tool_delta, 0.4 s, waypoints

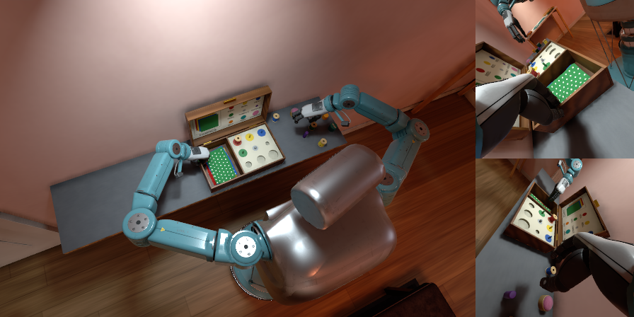R 372 980 591, 0 99 14, -100 0 -2, 46, tips 15 16 124, 21 77 126, 4 77 126. L -58 1071 418, 0 100 1, -91 0 -42, 0, tips 15 -38 123, 19 -53 126, 5 -53 125. Base. Camera 1136, 8 92 38, 100 -9 0

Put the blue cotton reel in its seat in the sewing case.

R489511506500500497499t500500500i500500500m500500500 L500501500500500500499t502478490i500520491m500510495 B500500500
